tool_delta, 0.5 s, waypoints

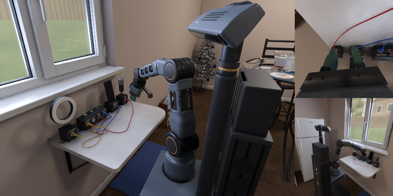R -74 454 1044, -23 91 35, -49 20 -85, 40. Base. Camera 578, 0 40 91, 100 -1 0

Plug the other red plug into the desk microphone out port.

R528526466508492500500
